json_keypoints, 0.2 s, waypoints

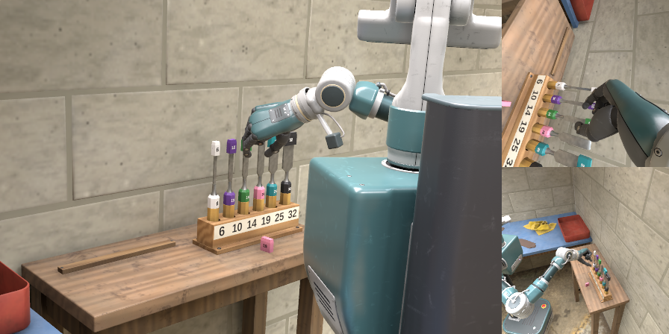R 614 57 213, 70 5 -71, -8 100 0, 16, tips 15 25 125, 15 68 126, 6 43 74, -10 40 66, -21 39 59. Base. Camera -673 382 502, 94 -23 -24, -22 -97 5
{"arm": {"points": [530.2, 50.4, 298.3, 615.5, 39.0, 212.8, 612.7, 74.4, 212.7], "thumb": [15.0, 25.2, 124.6], "index": [15.5, 68.3, 125.6], "middle": [6.2, 43.3, 74.1], "ring": [-9.9, 40.1, 66.2], "little": [-21.1, 39.1, 59.3]}, "base": [0.0, 0.0, 0.000]}

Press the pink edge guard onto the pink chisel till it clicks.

{"arm": {"points": [525.2, 15.7, 234.6, 610.5, 26.7, 149.0, 598.8, 60.1, 149.0], "thumb": [14.9, 25.3, 124.6], "index": [14.9, 68.6, 125.4], "middle": [6.5, 43.5, 74.3], "ring": [-9.9, 40.1, 65.8], "little": [-20.9, 39.0, 59.3]}}
